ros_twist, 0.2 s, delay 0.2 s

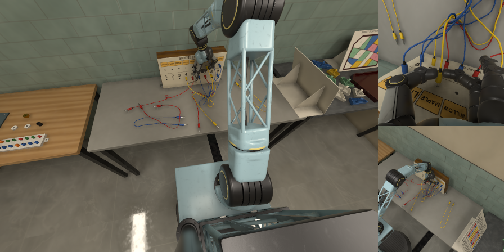R 839 -61 164, 8 -30 -95, -14 94 -31, 7, tips 0 -18 157, 30 98 175, 0 12 159, -30 95 176. Base. Camera 8 193 781, 52 -8 -85, -14 -99 0

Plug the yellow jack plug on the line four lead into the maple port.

twist: {linear: {x: -0.010, y: -0.003, z: -0.006}, angular: {x: 0.04, y: -0.18, z: 0.10}}
gripper: {position: 0.006}
thumb: {thumb_x: 0.000, thumb_y: -0.040, thumb_z: 0.018}
index: {index_x: 0.000, index_y: 0.000, index_z: 0.000}
middle: {middle_x: 0.000, middle_y: 0.063, middle_z: 0.035}
ring: {ring_x: 0.000, ring_y: 0.000, ring_z: 0.000}
cmd_vel: {linear: {x: 0.000, y: 0.000}, angular: {z: 0.00}}
